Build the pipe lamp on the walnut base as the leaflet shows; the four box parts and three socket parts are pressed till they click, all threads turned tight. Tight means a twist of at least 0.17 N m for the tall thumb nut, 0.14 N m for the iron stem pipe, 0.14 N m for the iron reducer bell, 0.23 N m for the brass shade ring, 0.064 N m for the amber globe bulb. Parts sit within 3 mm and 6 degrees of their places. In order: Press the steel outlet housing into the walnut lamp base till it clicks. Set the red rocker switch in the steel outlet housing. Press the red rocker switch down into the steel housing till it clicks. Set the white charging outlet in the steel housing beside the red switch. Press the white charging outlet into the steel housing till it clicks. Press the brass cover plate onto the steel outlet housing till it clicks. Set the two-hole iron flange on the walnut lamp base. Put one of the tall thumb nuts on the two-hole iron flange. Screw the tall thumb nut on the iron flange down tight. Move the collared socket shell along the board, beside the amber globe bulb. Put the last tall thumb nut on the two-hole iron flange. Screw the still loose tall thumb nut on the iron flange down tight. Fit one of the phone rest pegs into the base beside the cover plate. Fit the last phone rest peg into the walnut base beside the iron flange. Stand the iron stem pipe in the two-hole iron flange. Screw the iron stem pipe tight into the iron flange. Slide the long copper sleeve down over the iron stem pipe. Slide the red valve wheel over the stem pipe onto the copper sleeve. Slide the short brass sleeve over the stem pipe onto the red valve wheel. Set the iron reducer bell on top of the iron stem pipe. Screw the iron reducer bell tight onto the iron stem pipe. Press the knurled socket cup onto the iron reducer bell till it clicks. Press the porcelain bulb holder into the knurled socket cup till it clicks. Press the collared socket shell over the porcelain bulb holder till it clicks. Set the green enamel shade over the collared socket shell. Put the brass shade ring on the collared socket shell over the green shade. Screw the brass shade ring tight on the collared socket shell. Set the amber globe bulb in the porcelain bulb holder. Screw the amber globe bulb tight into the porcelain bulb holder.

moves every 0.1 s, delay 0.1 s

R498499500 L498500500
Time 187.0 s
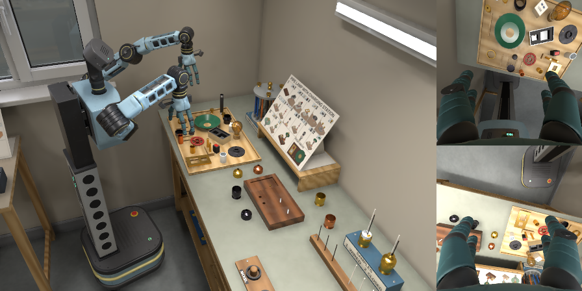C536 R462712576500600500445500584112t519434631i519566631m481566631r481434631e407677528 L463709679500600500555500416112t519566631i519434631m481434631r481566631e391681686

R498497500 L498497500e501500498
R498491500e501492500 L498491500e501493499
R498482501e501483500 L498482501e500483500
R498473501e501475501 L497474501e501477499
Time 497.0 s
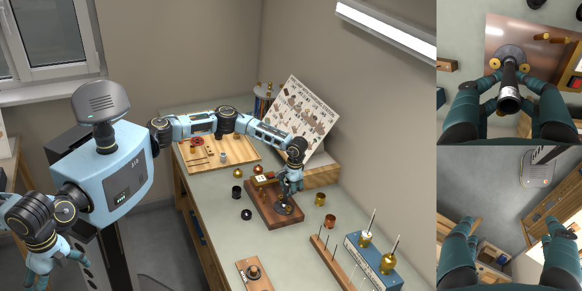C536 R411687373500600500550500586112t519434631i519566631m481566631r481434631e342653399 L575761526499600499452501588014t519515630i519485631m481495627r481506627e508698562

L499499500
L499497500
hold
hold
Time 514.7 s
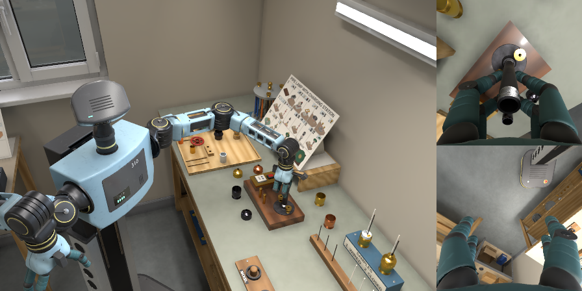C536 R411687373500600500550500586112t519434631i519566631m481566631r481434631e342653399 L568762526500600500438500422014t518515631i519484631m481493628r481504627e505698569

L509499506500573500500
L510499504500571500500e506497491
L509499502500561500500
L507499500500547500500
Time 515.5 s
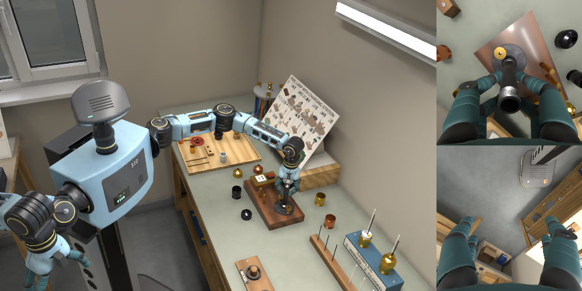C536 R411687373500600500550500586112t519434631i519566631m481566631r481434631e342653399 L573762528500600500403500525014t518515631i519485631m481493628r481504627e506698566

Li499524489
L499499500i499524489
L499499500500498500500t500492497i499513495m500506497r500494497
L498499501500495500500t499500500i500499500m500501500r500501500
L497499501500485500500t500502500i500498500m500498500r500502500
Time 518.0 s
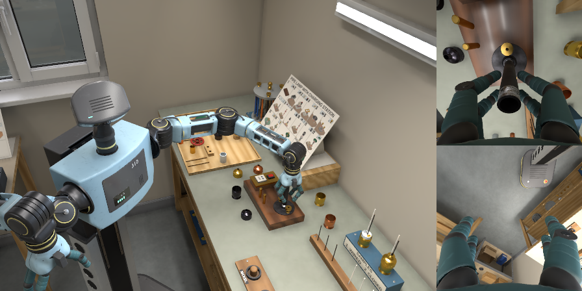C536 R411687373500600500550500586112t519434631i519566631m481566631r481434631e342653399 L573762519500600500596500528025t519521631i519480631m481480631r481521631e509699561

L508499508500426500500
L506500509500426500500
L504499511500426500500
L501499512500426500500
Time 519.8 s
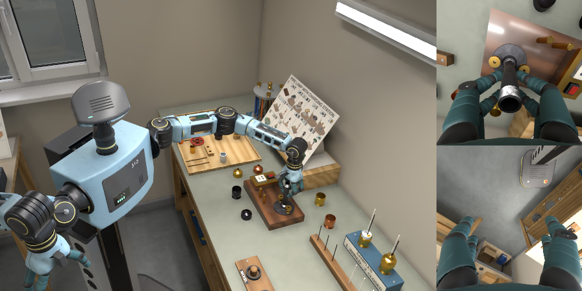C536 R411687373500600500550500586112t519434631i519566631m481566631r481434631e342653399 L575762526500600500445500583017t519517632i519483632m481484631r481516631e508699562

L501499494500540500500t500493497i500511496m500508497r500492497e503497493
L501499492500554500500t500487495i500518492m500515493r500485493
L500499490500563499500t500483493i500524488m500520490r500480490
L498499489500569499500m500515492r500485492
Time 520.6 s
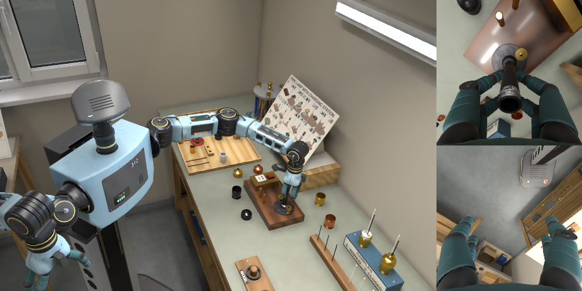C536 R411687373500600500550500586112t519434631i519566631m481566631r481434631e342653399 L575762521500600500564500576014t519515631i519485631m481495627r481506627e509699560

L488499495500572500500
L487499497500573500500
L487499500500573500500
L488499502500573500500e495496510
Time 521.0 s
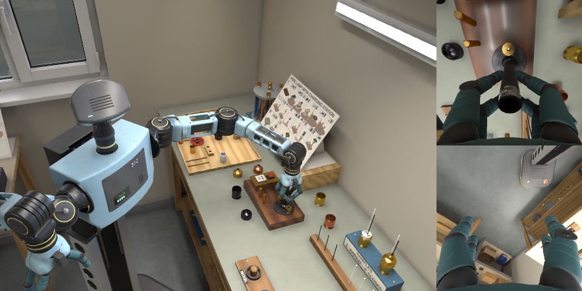C536 R411687373500600500550500586112t519434631i519566631m481566631r481434631e342653399 L572762519500600500599500514014t519515631i519485631m481495627r481506627e509699561

L488499504500572500500
L489499507500572501500
L491499508500573501500
L493499510500573500500
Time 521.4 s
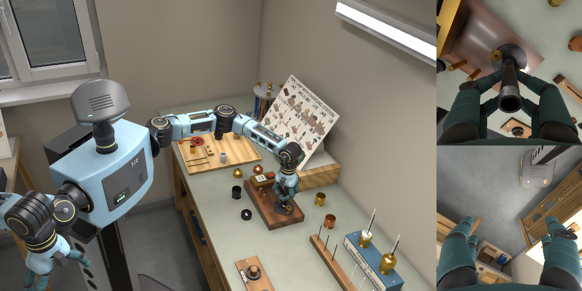C536 R411687373500600500550500586112t519434631i519566631m481566631r481434631e342652399 L568762520500600500577500437014t519515631i519485631m481495627r481506627e507698565

L495499511500573500500
L497499512500572500500
L500499512500573500500
L502499511500573500500
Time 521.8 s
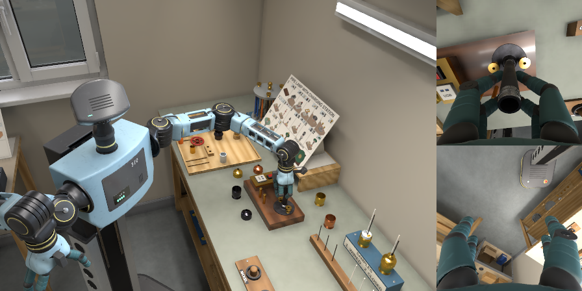C536 R411687373500600500550500586112t519434631i519566631m481566631r481434631e342652399 L567762524500600500495500400014t519515631i519485631m481495627r481506627e505698569

L504499510500573500500
L506499509500573500500
L508499507500573500500e503497496
L509499505500573500500
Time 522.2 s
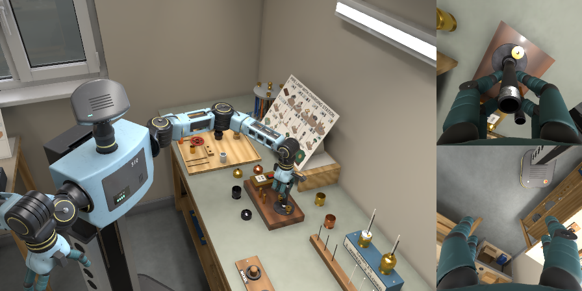C536 R411687373500600500550500586112t519434631i519566631m481566631r481434631e342652399 L568762527500600500423500437014t519515631i519485631m481495627r481506627e505698569

L510498503500570500500
L508499501500561500500
L506499500500547500500
L503499500500529500500
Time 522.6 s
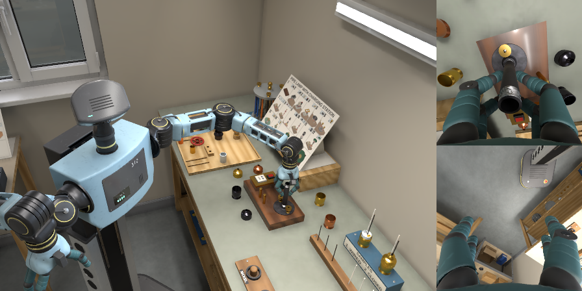C536 R411687373500600500550500586112t519434631i519566631m481566631r481434631e342653399 L572762528500600500400500501014t519515631i519485631m481495627r481506627e506698567

hold
L500499500500505500500
L499498500
hold
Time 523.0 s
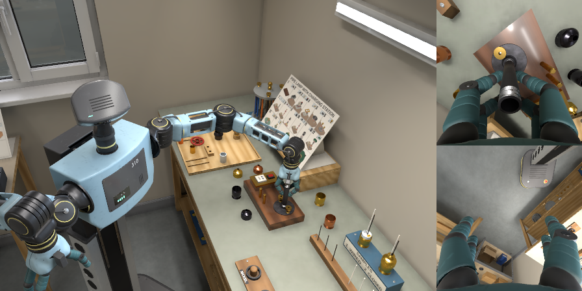C536 R411687373500600500550500586112t519434631i519566631m481566631r481434631e342653399 L573762528500600500403500526014t519515631i519485631m481495627r481506627e506698566

hold
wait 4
L498498500500497500500t500492497i500513495m500506497r500494497
L497498500500491500500t500499500i500499500m500501500r500501500
L495498500500479500500t500502500i500498500m500498500r500502500
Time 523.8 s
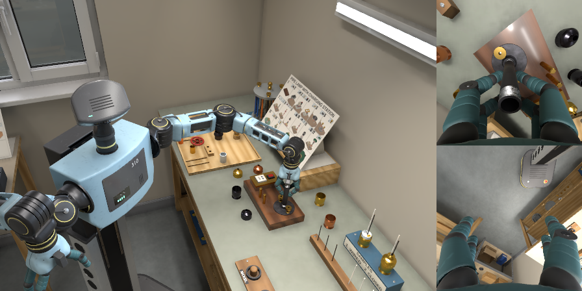C536 R411687373500600500550500586112t519434631i519566631m481566631r481434631e342653399 L573762528500600500403500523015t519516631i519484631m481494628r481507627e506698566

L493498500500464500500t500504500i500496500m500496500r500504500
L491499499500448500500t500504500m500496500r500503500
L489499498500435500500
L488499496500428499500t500501500i500498500m500493502r500506502
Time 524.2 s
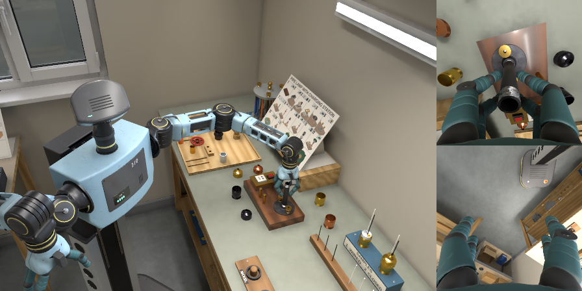C536 R411687373500600500550500586112t519434631i519566631m481566631r481434631e342653399 L571762528500600500402500482023t519520631i519481632m481491628r481510628e506698567

L489499494500425499500m500492503r500507503
L490499492500424500500m500491503r500508503e499497502
L492500490500424500500r500506502
L495499489500423500500m500496501r500504501
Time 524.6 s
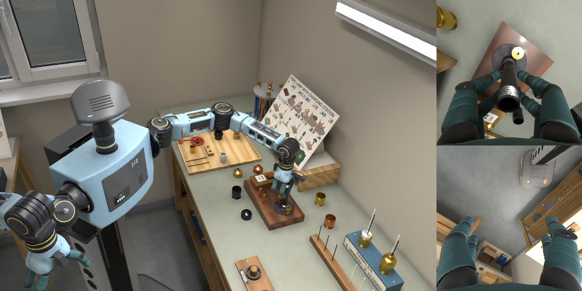C536 R411687373500600500550500586112t519434631i519566631m481566631r481434631e342653399 L567762525500600500458500409025t519520631i519479632m481482631r481518631e505698569

L498500488500424500500
L501499488500424500500m500498500r500502500
L503500489500424500500
L505499490500423500500
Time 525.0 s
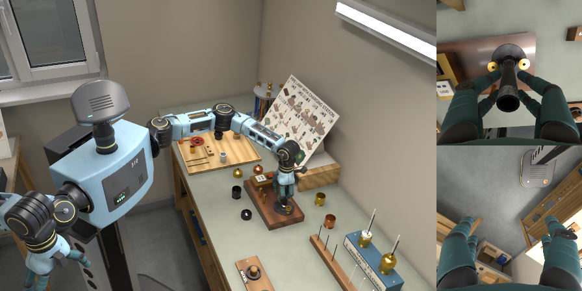C536 R411687373500600500550500586112t519434631i519566631m481566631r481434631e342653399 L567762522500600500533500405025t519520631i519479632m481480631r481520631e506698567

L507499492500423499500e505499490
L509499493500424499500e505498489
L510499496500424499500
L511499498500424500500
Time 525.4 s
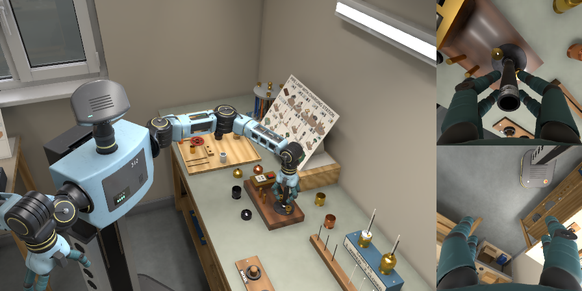C536 R411687373500600500550500586112t519434631i519566631m481566631r481434631e342653399 L570762519500600500597500475025t519520631i519479632m481479631r481521631e508698563

L511499501500423500500
L510500504500424500500
L509500507500424500500
L508499509500424500500
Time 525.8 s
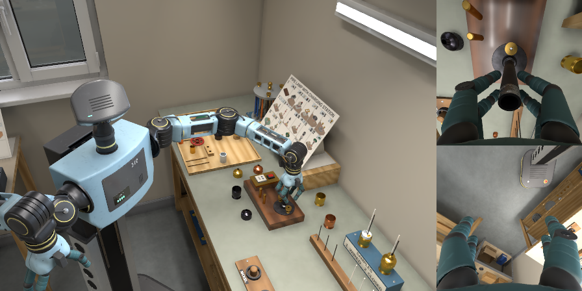C536 R411687373500600500550500586112t519434631i519566631m481566631r481434631e342653399 L574762520500600500581500558025t519520631i519479632m481479631r481521631e509699560

L506499510500426500500
L504499509501437500500
L502499508501451500500
L500499505500470499500
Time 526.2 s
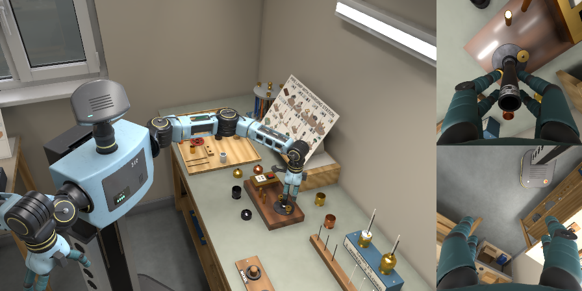C536 R411687373500600500550500586112t519434631i519566631m481566631r481434631e342653399 L576762523499600500520500598025t519520631i519479632m481479631r481521631e509699559

hold
hold
hold
hold
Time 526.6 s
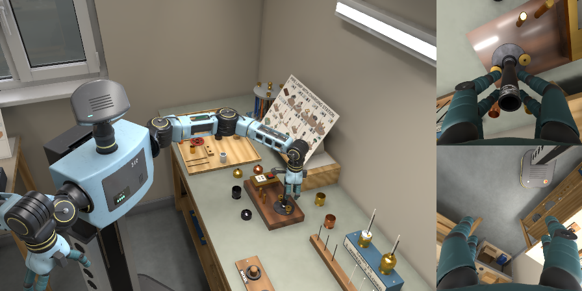C536 R411687373500600500550500586112t519434631i519566631m481566631r481434631e342653399 L576762523500600500507500600025t519520631i519479632m481479631r481521631e509699560

hold
hold
L499500500
hold
L499501500
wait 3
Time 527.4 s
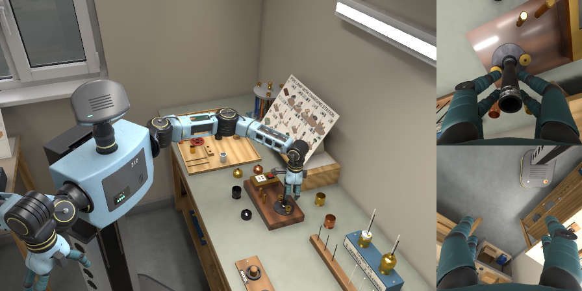C536 R411687373500600500550500586112t519434631i519566631m481566631r481434631e342653399 L576762523500600500507500600025t519520631i519479632m481479631r481521631e509699560

Lt500495500i500506499m500505500r500496500
L499499500500501500500
L500499500500503500500t500495500r500496500
L500499499500508500500t500501500i500505500m500505500r500496500
L499499498500514500500i500499500m500504500r500496500
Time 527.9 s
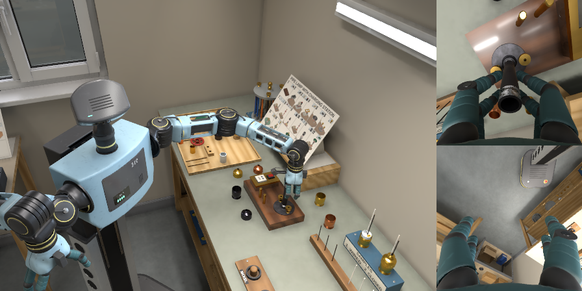C536 R411687373500600500550500586112t519434631i519566631m481566631r481434631e342653399 L576762523500600500510500599018t519517631i519483631m481484631r481516631e509700560

L498499496500524500500i500499500r500496500e501496498
L497499495500534500500t500493498i500508497m500506498r500494498
L496499494500541500500t500487496i500517493m500514494r500487494
L495499494500544500500t500483493i500524489m500519490r500481490
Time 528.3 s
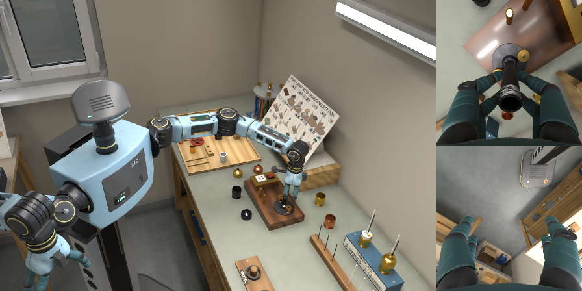C536 R411687373500600500550500586112t519434631i519566631m481566631r481434631e342653399 L576762521500600500542500591016t519516631i519485631m481491629r481510629e510699559

L495499494500544500500r500485492
L494499495500544500500t500484494r500487494
L493499495500544500500i500523489r500488494
L492499496500545500500t500485494m500512494
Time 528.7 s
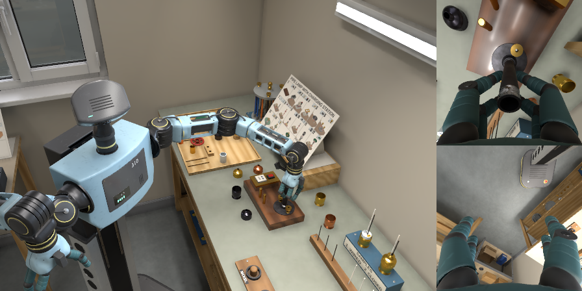C536 R411687373500600500550500586112t519434631i519566631m481566631r481434631e342653399 L575762520500600500577500564014t519515631i519485631m481495627r481506627e509699559

L492499497500545500500
L492499498500545500500
L492499499500544500500
L492499500500544500500
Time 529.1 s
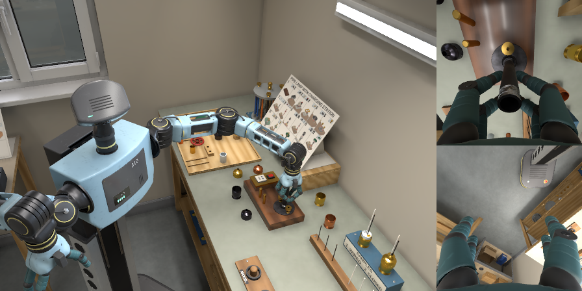C536 R411687373500600500550500586112t519434631i519566631m481566631r481434631e342653399 L572762519500600500599500517014t519515631i519485631m481495628r481506627e509699561

L492499501500544500500
L492499502500545500500
L492499503500545500500
L492499504500545500500
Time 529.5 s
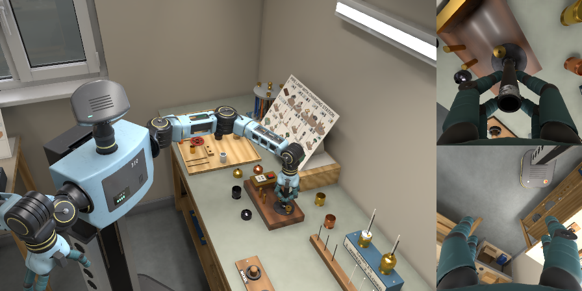C536 R411687373500600500550500586112t519434631i519566631m481566631r481434631e342653399 L570763519500600500592500461014t519515631i519485631m481495628r481506627e508699564

L493499504500544500500
L494499505500544501500
L494499506500544501500e498495505
L495499506500542500500e498495505
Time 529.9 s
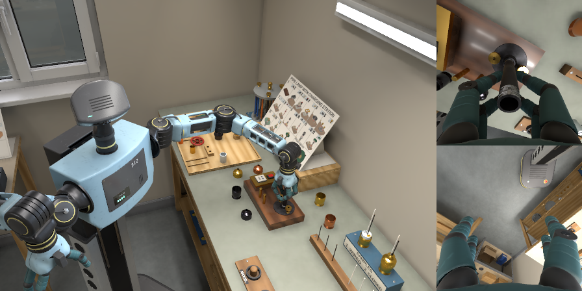C536 R411687373500600500550500586112t519434631i519566631m481566631r481434631e342653399 L568763521500600500561500421014t519515631i519485631m481495628r481506627e507699566

L496499505500537500500
L497499505500531500500
L498499505500528500500
L498499504500526500500
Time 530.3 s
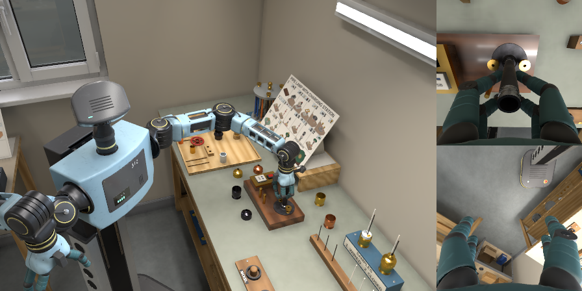C536 R411687373500600500550500586112t519434631i519566631m481566631r481434631e342653399 L567763522500600500526500404014t519515631i519485631m481495628r481506627e506698567

L499499504500526500500
L499499504500522500500
L499499503500515500500
L499499501
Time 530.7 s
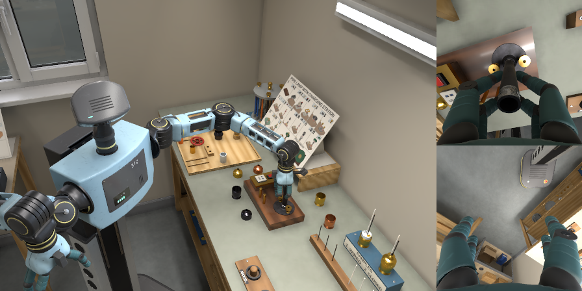C536 R411687373500600500550500586112t519434631i519566631m481566631r481434631e342653399 L567763524500600500502500400014t519515631i519485631m481495628r481506627e505698568

hold
hold
Lt500484493i500525488m500514492r500486493
L499499501500505500500t500479490i500532482m500520487r500480488
L499499502500511500500i500533481m500521486r500479487
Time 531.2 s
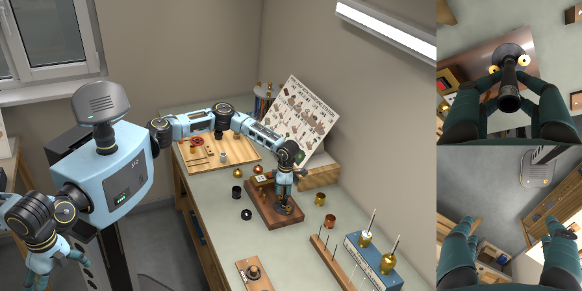C536 R411687373500600500550500586112t519434631i519566631m481566631r481434631e342653399 L567763524499600500498500400014t519515631i519485631m481495628r481506627e505698568

L499499503500517500500t500479490
L500499503500519500500
L500499503500520500500
L500499503499520500500
